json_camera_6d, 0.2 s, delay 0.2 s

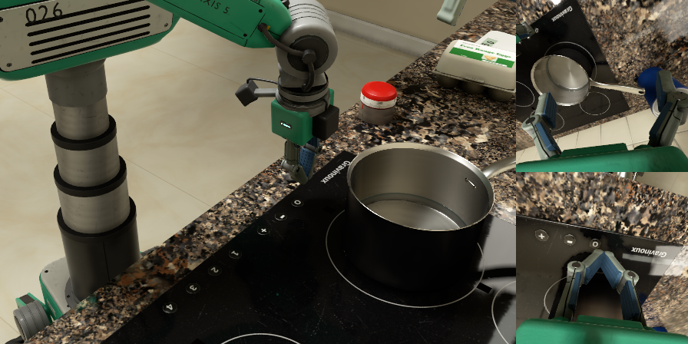R 62 2 884, 4 74 67, 62 -54 57, 0. L 282 -203 787, -3 80 59, 80 -34 50, 116. Camera 582, 3 -80 -59
{"right": {"position": [0.062, 0.002, 0.884], "rotation": [-0.780, -0.396, 0.484, 0.624, -0.538, 0.566], "gripper": 0.000}, "left": {"position": [0.282, -0.203, 0.787], "rotation": [-0.603, -0.490, 0.630, 0.797, -0.339, 0.500], "gripper": 0.116}}

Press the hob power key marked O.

{"right": {"position": [0.063, 0.008, 0.888], "rotation": [-0.780, -0.392, 0.488, 0.624, -0.539, 0.565], "gripper": 0.000}, "left": {"position": [0.282, -0.203, 0.787], "rotation": [-0.603, -0.489, 0.630, 0.797, -0.340, 0.499], "gripper": 0.116}}
